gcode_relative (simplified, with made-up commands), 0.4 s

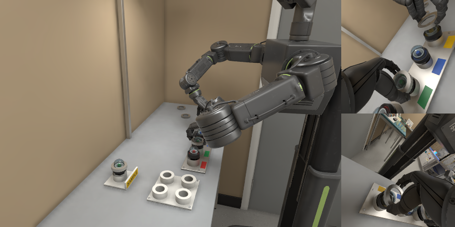R 352 -190 102, 0 0 -100, -91 42 0, 50, tips 13 7 105, 20 70 105, 5 71 105, -9 35 47, -18 35 42. L 380 -12 71, 0 0 -100, -84 54 0, 58, tips 13 -4 104, 20 -75 105, 5 -74 105, -8 -34 55, -18 -33 50. Base. Camera 377 892 547, 13 -92 -37, -99 -14 1

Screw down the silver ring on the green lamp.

T1 G91 G1 X-0.6 Y-1.4 Z-20.9 A0.0 B0.0 C0.0 S35.6
T2 G91 G1 X3.8 Y-0.6 Z1.0 A-0.2 B0.3 C-34.1 S37.7
T2 M100 (thumb) 0.3 -5.3 0.1
T2 M100 (index) -0.6 1.4 0.2
T2 M100 (middle) -0.1 1.3 -0.5
T2 M100 (ring) 0.0 0.0 -1.1
